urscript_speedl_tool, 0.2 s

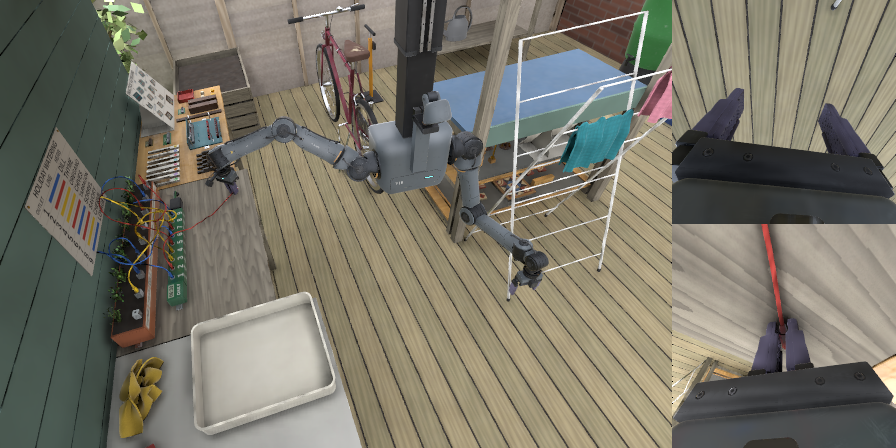R -582 1163 1318, 5 99 9, -90 0 44, 12. L 718 1535 945, 0 100 0, 98 0 20, 94. Base. Camera 1976, -6 74 67, 100 9 0

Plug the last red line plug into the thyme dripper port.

speedl(in_tool([0.002, 0.001, -0.012, 0.00, 0.00, 0.00]), a=5) # right
rq_move(255) # right
speedl(in_tool([0.000, 0.000, 0.000, 0.00, 0.00, 0.00]), a=5) # left
rq_move(0) # left
set_base([0.000, 0.000, 0.00])
